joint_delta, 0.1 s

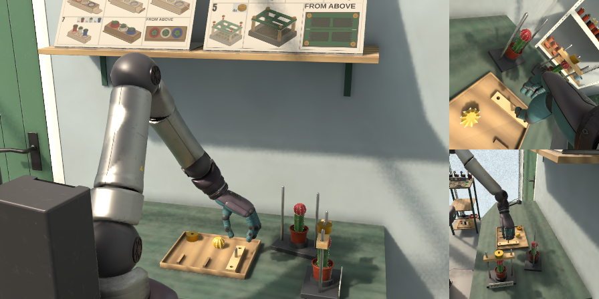R joints -17 36 -12 104 -47 41 111, 547 -39 86, 0 0 -100, 39 -92 0, 33, tips 15 23 124, 21 71 125, 4 72 125, -12 71 122, -27 73 109. Torso joints 718. Camera -613 -582 739, 85 43 -31, 45 -89 -1

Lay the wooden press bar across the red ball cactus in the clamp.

R481518497498520525550491t500506499i500497499m500499499r500500500l500500500
